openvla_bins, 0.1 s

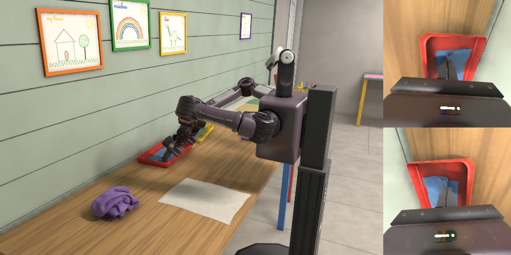R -69 115 1859, -52 70 48, 74 65 -14, 2. L -149 167 1693, -53 71 47, -74 -65 14, 2. Base. Camera 1486, 0 -95 -31

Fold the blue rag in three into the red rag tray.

129 127 127 128 128 128 9 129 127 127 128 128 128 8 128 128 128
